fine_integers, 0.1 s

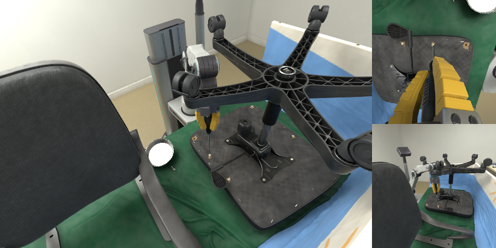R 470 -192 1008, 11 -5 -99, -97 -22 -10, 16. Camera 837 -494 1549, -59 33 -74, 56 82 -9
47000,-19170,100836,-24211,19480,-1836,1614

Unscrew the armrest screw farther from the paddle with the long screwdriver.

47003,-19160,100819,-18758,24384,-1709,429
